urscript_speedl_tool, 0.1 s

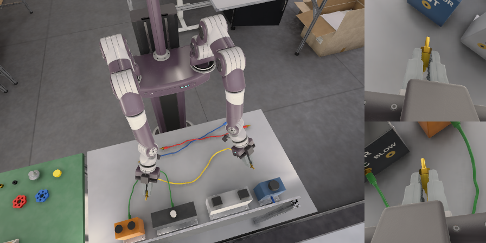R -199 953 222, -11 81 -57, -98 -2 17, 12. L 269 955 348, 38 81 -44, -77 0 -64, 12. Base. Camera 1073, -4 85 52, 100 5 0

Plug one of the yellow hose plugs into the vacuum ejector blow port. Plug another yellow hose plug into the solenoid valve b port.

speedl(in_tool([0.059, -0.053, 0.060, 0.55, -0.01, -0.77]), a=5) # right
rq_move(254) # right
speedl(in_tool([0.030, 0.167, 0.038, -0.57, -0.02, 0.79]), a=5) # left
rq_move(255) # left
set_base([0.000, 0.000, 0.00])
